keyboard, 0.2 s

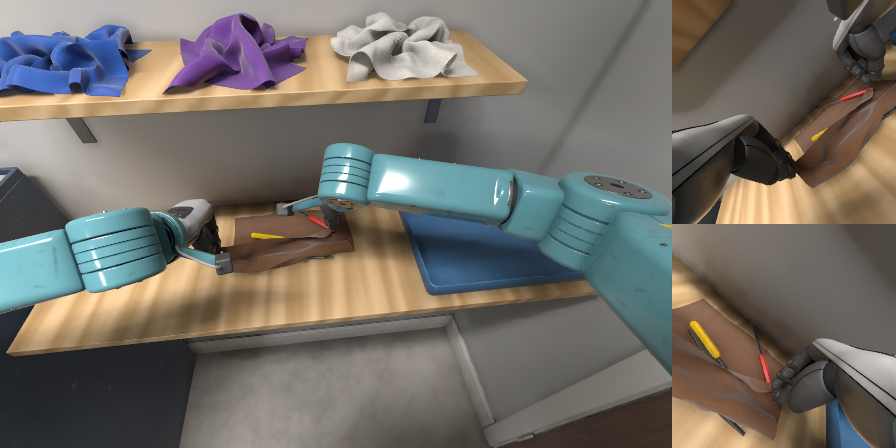R -7 437 403, 0 100 0, -6 0 100, 0, tips 14 41 123, 23 53 125, 3 53 125. L -207 404 317, -2 98 17, 11 17 -98, 0, tips 12 -41 125, 21 -45 124, 7 -50 127. Base. Camera 491, 0 74 67, 100 0 0

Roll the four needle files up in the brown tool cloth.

R> a6 f1 w8 e7 z27 thumb 0 -10 0 index 0 9 0 middle 0 8 0
